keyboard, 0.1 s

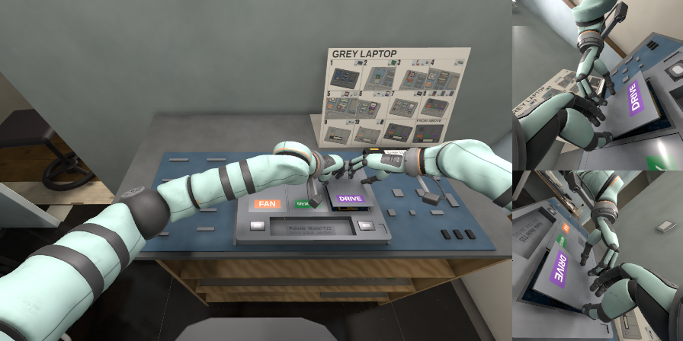R 271 454 354, -21 96 20, -84 -28 46, 22, tips 13 21 105, 20 56 105, 5 56 105. L 198 456 353, 26 94 20, -82 32 -46, 20, tips 14 -23 104, 20 -56 105, 5 -55 105. Base. Head 0 43. Camera 525, 0 77 64, 100 0 0

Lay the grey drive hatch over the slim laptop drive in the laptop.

R> f2 i1 x15 L> f2 s1 i1 x15
